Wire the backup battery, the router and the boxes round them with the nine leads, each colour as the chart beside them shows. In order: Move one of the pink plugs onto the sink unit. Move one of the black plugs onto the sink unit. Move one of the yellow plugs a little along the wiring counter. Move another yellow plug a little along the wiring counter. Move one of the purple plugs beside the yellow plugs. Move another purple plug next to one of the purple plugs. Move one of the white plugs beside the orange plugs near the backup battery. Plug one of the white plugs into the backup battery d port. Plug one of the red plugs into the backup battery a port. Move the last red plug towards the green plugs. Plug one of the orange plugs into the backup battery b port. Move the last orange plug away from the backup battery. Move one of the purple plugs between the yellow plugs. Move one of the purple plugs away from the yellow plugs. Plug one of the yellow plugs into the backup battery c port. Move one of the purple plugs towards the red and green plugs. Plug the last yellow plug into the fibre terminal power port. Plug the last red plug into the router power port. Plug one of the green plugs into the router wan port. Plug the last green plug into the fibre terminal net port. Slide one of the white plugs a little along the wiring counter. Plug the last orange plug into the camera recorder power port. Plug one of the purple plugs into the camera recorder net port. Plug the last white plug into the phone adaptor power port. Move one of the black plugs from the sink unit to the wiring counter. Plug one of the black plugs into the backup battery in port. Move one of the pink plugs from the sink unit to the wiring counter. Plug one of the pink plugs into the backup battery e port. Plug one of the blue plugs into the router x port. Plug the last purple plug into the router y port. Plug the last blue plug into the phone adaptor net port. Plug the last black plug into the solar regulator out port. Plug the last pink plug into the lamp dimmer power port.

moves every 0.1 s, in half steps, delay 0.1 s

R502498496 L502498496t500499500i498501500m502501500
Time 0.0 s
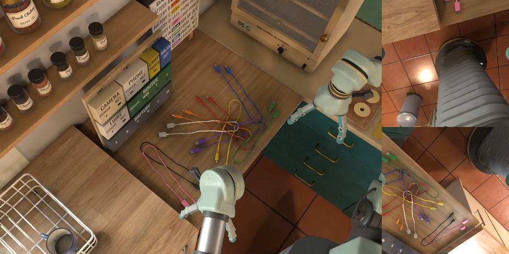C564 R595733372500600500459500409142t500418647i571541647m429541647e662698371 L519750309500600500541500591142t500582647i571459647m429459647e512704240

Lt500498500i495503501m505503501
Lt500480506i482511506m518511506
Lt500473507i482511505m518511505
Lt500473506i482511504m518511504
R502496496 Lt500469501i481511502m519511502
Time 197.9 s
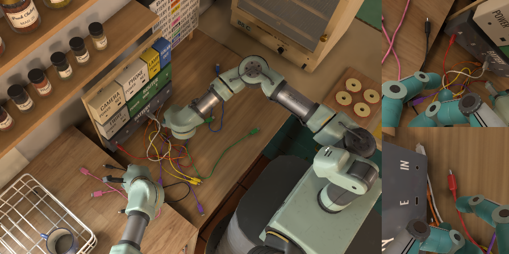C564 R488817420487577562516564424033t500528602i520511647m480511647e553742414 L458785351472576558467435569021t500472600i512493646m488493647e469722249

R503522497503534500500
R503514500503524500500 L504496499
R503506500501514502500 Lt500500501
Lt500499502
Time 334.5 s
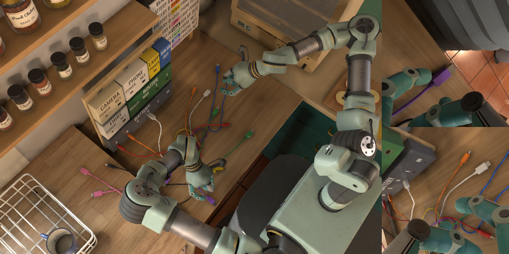C564 R534787437438576516574564481032t500528603i519511646m481511647e637725443 L523821344539584464562446442036t500471602i521487647m478488647e472736311

L500494500
hold
L502496499500498500500
L501488504499492498500
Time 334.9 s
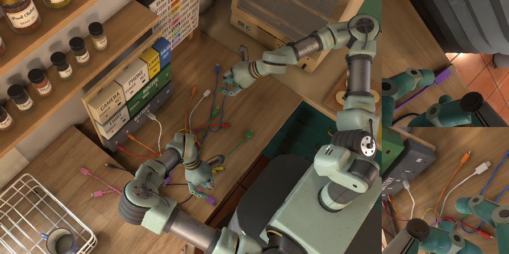C564 R534787437438576516574564481032t500528602i519511646m481511647e637725443 L522820345540584464563446444034t500471602i520488647m480489647e472736311

L499480514497484497500
L495470528496474495500
L491466542498464494500
L491468552498458494500
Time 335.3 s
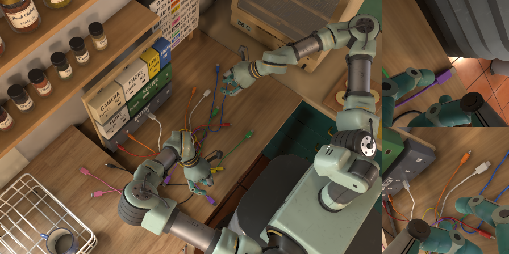C564 R534787437438576516574564481032t500528602i519511646m481511647e637725443 L522816349546583468568444452034t500472602i520488647m480489647e471736310

L491474557498456494500
L490482560496454493500
L490492560496454493500
L492504559498454491500
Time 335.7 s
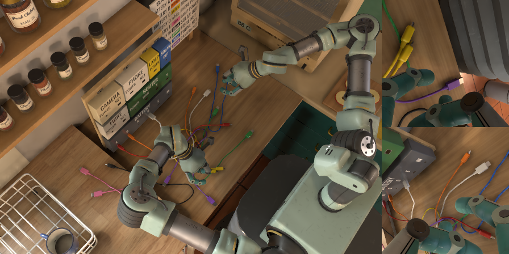C564 R534787437438576516574564481032t500528603i519511646m481511647e637725443 L521813359556580479575441472034t500471602i520488647m480489647e470738309

L494514555499454493500
L497526547499454493500
L498534538499456493500
L501534526500464494500
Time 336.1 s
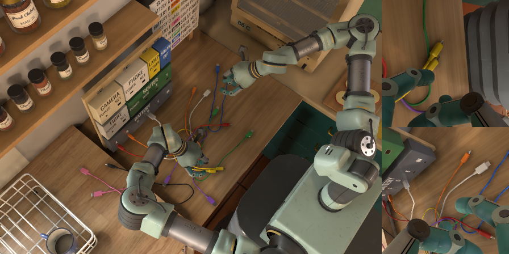C564 R534787437438576516574564481032t500528602i519511646m481511647e637725443 L520817368562578493577437492034t500471602i520488647m480489647e470744308

L503528516500474497500
L502516506502484499500
hold
L502500499
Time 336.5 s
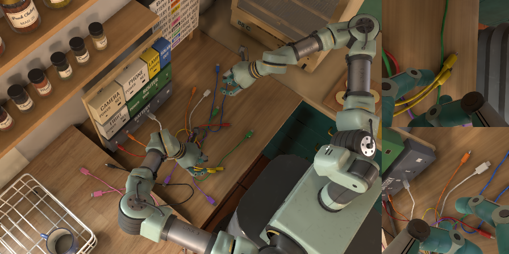C564 R534787437438576516574564481032t500528603i519511646m481511647e637725443 L520821371564577501577436501034t500471602i520488647m480489647e469748307

hold
hold
Li498501500m502501500
hold
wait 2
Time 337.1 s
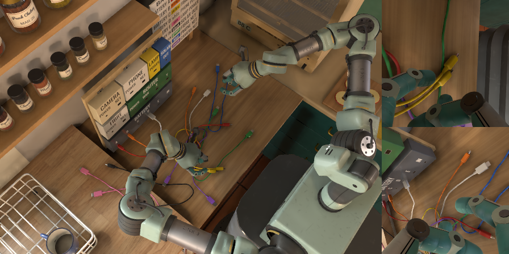C564 R534787437438576516574564481032t500528603i519511646m481511647e637725443 L520821371564577501577436501031t500471602i518489647m481490647e469748306

hold
hold
hold
hold
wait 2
